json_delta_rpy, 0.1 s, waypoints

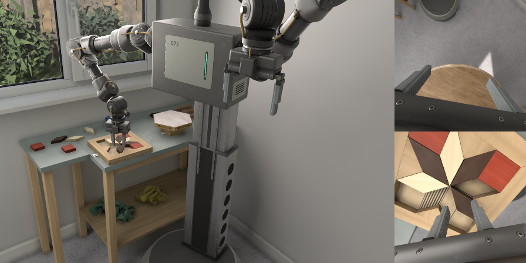R 79 -433 52, 0 -1 -100, -44 90 0, 42. L 466 404 603, 0 0 -100, 0 100 0, 110. Base. Camera 1190 710 892, -77 -47 -43, -55 83 6

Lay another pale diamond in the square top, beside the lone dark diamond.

{"right": {"position": {"x": 19.0, "y": -102.8, "z": 22.1}, "rotation": {"roll": 0.0, "pitch": -0.1, "yaw": -10.2}, "grip": 0.46}, "left": {"position": {"x": -1.2, "y": 1.1, "z": -0.1}}, "base": {"forward": 0.3, "left": 0.0, "turn_left": 0.1}}
